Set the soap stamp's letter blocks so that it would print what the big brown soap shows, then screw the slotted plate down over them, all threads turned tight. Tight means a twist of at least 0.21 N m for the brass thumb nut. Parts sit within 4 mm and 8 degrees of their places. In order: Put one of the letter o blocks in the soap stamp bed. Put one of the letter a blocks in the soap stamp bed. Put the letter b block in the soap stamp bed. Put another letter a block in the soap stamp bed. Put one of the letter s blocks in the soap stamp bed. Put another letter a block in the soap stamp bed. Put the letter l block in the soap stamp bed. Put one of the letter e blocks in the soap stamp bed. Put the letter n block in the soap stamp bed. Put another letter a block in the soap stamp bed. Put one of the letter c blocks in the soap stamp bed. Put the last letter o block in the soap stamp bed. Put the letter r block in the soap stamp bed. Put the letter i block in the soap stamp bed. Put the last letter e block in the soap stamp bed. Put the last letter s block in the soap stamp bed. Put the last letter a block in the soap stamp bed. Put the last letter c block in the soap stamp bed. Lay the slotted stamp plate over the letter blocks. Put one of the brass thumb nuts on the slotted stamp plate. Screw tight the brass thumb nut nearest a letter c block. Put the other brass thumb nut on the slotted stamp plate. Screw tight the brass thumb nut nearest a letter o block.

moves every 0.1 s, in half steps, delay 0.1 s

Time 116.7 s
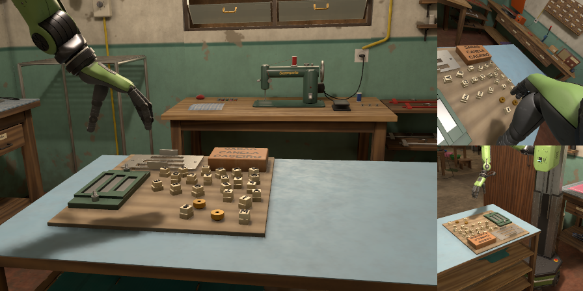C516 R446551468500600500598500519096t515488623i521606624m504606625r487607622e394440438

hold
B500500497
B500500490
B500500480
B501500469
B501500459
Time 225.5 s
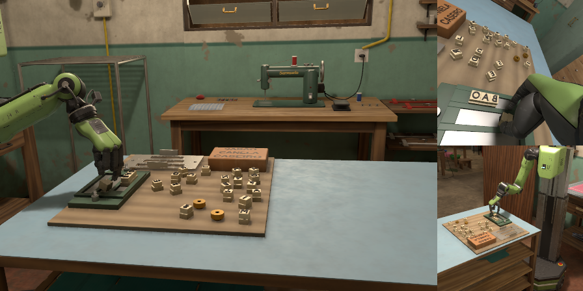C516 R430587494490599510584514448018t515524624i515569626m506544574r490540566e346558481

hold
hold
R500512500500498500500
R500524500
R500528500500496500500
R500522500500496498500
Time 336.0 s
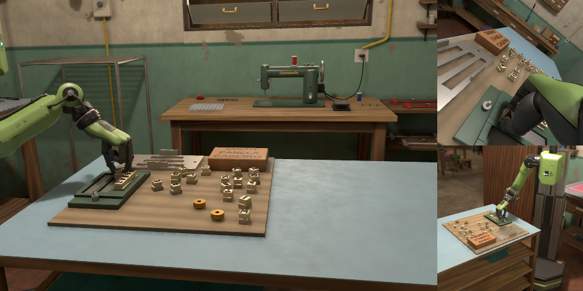C516 R432592514502600499599498484008t516530625i515562625m506544570r490541563e350567476

Rt500502499i500498500
Rt500501500i500499500
Rt500499500i500501500
Rt500497500i500502499
Rt500497500i500503500
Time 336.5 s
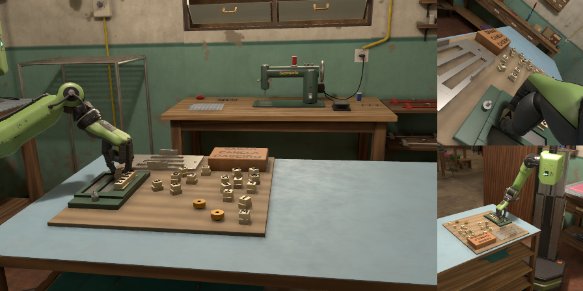C516 R432592514502600499599498484010t515529625i515563625m506544570r490541563e349567476

hold
hold
hold
R500498500
R500494500i499501500
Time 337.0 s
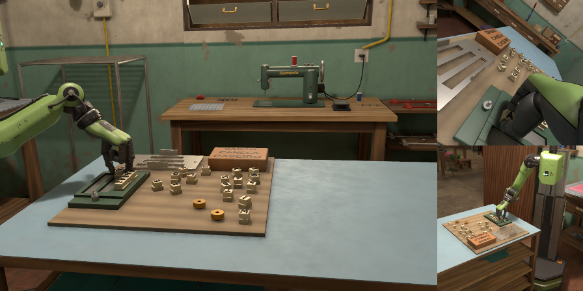C516 R432592514502600499599498484013t515526625i515565625m506544570r490541563e349566476

R500488500
R500478500498500498500i500501500m500500502r500500501
R504472502r500500502
R522474505498502500500t500501500m500500502r500500503
R545480510498504500500m500500502
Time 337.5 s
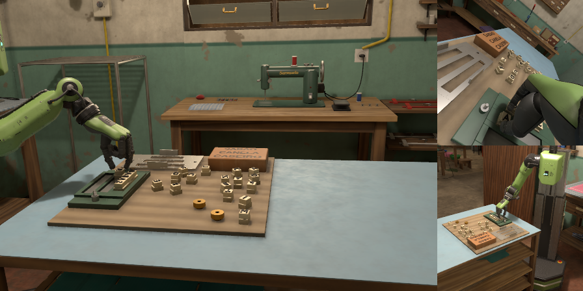C516 R433587514503600498599496484014t515526625i515566625m506544572r490541564e353567477

R577490516498502502500
R601498521m500500502
R617500522498498502500
R623498524498496502500
R625498524500494502500
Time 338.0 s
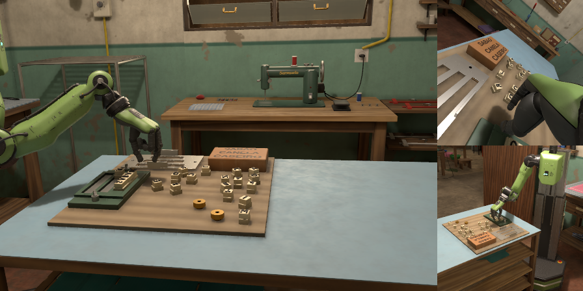C516 R457585519501600497599498484013t515527625i515566626m506544574r490541566e376567493

R623498522498492500500
R613500521498492500500
R595504517500492500500
R565518513500492500500
R534530504
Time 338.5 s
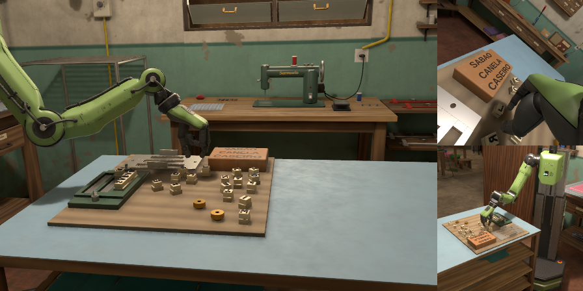C516 R486586525499600496600501490013t515527625i515566626m506544574r490541566e396558506

R512524499500498498500
hold
hold
R500500500
R500502500t500499500i500502500
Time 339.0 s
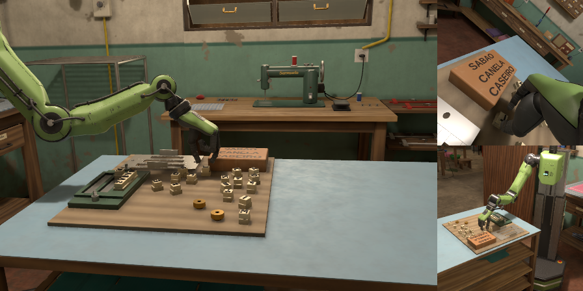C516 R489589525499600496600500492013t515527625i515566626m506544574r490541566e396558506

R500512500
R500522500
R500526500
R500522500500500500500
R500512502
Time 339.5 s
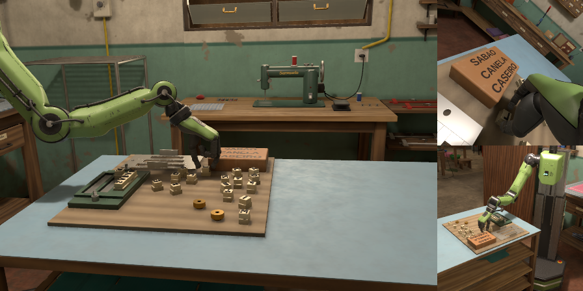C516 R489594525499600496600500492015t515526625i515568626m506544574r490541566e395559506

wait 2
R500500500
Rt500506500i500496500
Ri500495500
Rt500506500i500495500
Rt500506500i500494500
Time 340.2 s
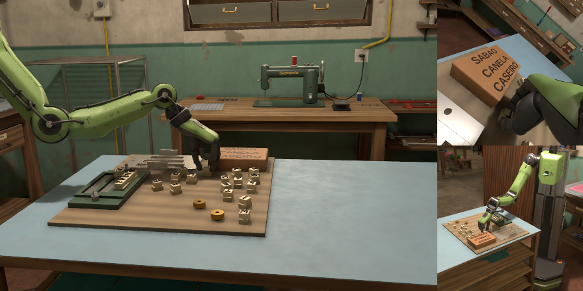C516 R489595525499600496600500493008t515531625i515564626m506544574r490541566e395559507

Rt500503499i500497499
Ri500497499m500500498r500500499
Rt500503498m500500497r500500498
Rr500500497
Rm500500498
hold
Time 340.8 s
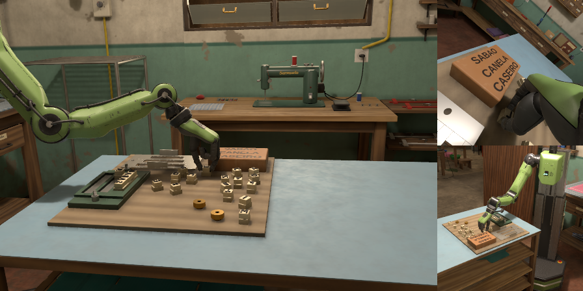C516 R489595525499600496600500493007t515532624i515563626m506544572r490541563e395559507

hold
R500476500
R496450500500504498500
R474438493502508498500
R443444483502510496500
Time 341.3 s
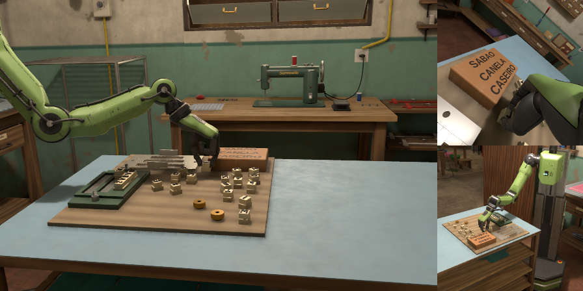C516 R488588525500600496600499491007t515532624i515563626m506544571r490541563e395559505

R413466472500510494500
R390488467502512494500
R380502464502512492500
R380502464502508492500
R380502466502506492500
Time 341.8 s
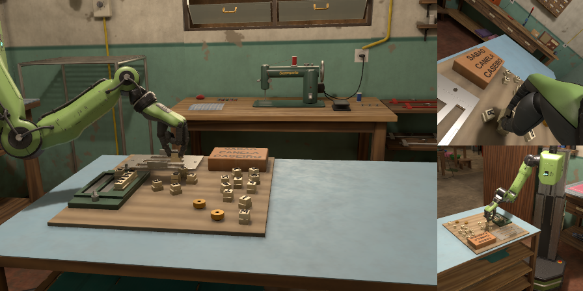C516 R463582517507600497598493481007t515532624i515563626m506544571r490541563e373566487

R382502468502504494500
R392504469502500494500
R409504474502496494500
R429506479500494496500
R449508486500492498500
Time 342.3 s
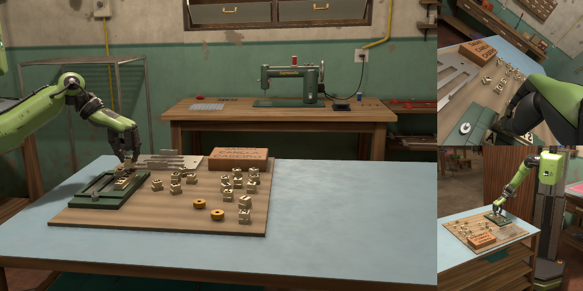C516 R436582508514599499597486480007t515532624i515563626m506544571r490541563e351559464

R474508495
hold
hold
hold
R498512500504502500500
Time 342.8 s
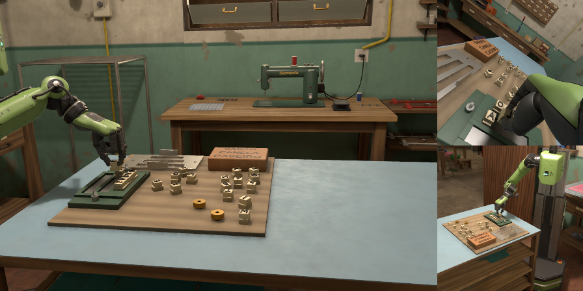C516 R431583507514599499598486483007t515532624i515563626m506544571r490541563e348556460

R498522498508502500500
R498524498510502500500
R498522498508502500500
R498518500506500500500
R500514500506500498500
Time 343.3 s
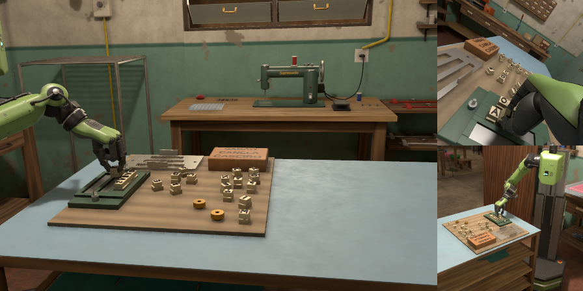C516 R430589507515599506597486481007t515532624i515563626m506544571r490541563e345555458

R496508500506500498500
R494504502
R498504506492500506500
R504506510483500515500
R509506512479498519500
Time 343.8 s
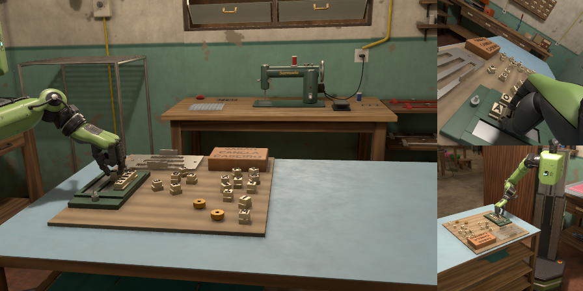C516 R430591508513599505598488481007t515532624i515564626m506544571r490541563e345558463

R508506510483498519500
R506504506491500512500
R502500502
hold
R500500500
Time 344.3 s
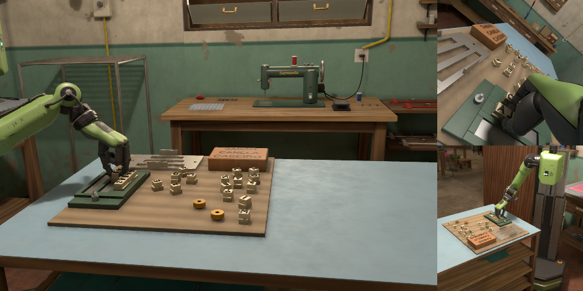C516 R431592509502600495598497482007t514532624i515564626m506544571r490541563e349564471

Rt501502500
Rt500501500i500499500
Rt500499500i500501500
Rt500498500i500502500
Rt500497500i500503500
hold
Rm500500501r500500501
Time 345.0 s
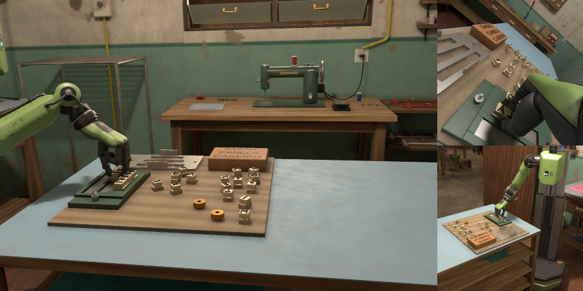C516 R431592509502600495598497482011t514529624i515566626m506544571r490541563e349564471

hold
hold
Ri499502500
hold
R500494500
R500488500498500500500
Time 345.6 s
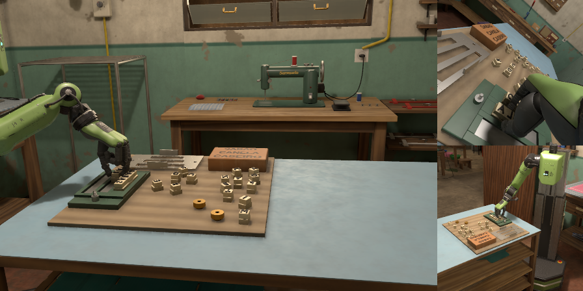C516 R431591509502600495598497482012t514528624i515567626m507544572r490541564e349564471

R500478500i500501500
R500472502498500498500i500499500m500500501r500500501
R500480502t501499500r500500502
Rm500500502
hold
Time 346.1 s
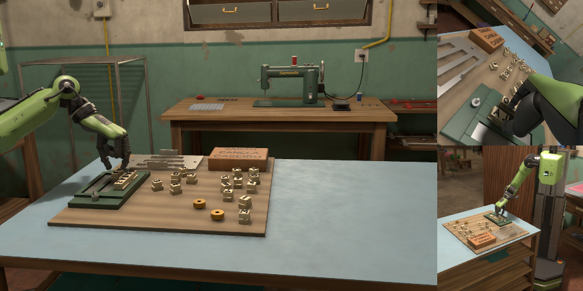C516 R431587509503600494598496482013t515528624i515567626m507544573r490541565e351564471

hold
R500496500
R500482500e502482500
R500464500e500464500
R500454500e500454500
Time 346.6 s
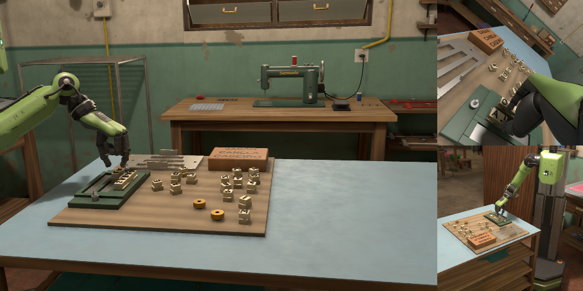C516 R431583509503600493598496482013t515527624i515567626m507544574r490541565e351560471

R500454498e502454500
R500460498e500456500
R500472500e498470500
R500490500
hold
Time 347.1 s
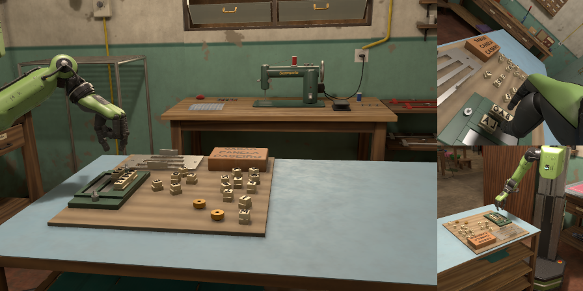C516 R431574509503600493598496482013t515527624i515567626m507544574r490541565e351551471

hold
hold
R521504515492482502500
R541510530482464503500
R560518543476450503500
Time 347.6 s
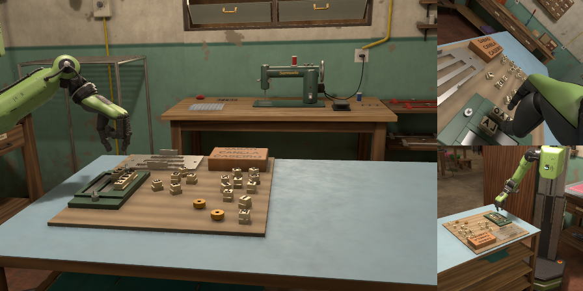C516 R435575511503599488600497495013t515527624i515567626m507544574r490541565e354554476

R571522551472442499500
R577522554472436495500
R575522556470438493500m500499500
R573524555471442489500
R569524551473448487500
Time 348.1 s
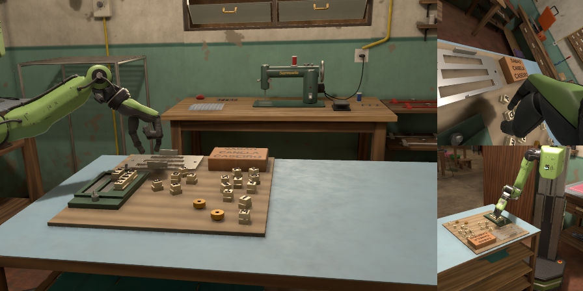C516 R455581524519593467588499548013t515527624i515567626m507543574r490541565e364559497

R556520539479460487500
R539514530485472489500
R521508517492484494500
hold
hold
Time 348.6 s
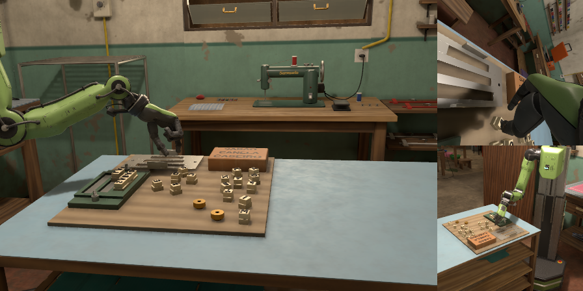C516 R465584531533586462575501567013t515527624i515567626m507543574r490541565e368559504

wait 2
B500500499
B500500489
B500500472
B500500454
B500500445
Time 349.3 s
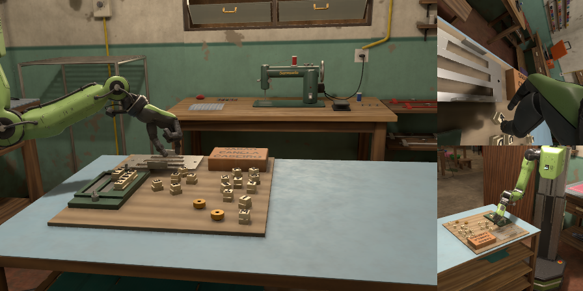C516 R464584523531586460578501562013t515527624i515567626m507543574r490541565e365559500

R500498498 B500500445
B500500454
B500500471
R500500502
hold
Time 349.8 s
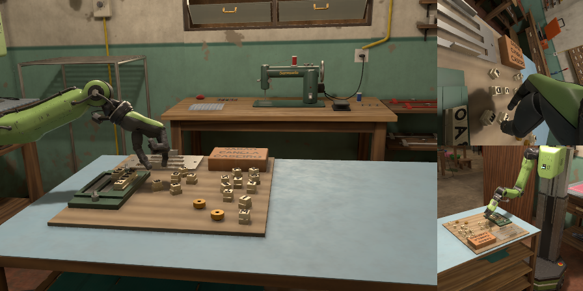C516 R458584499524586456587501549013t515527624i515567626m507543574r490541565e358559494

R500500502
hold
hold
hold
R500504496500502500500t500498500i500501500
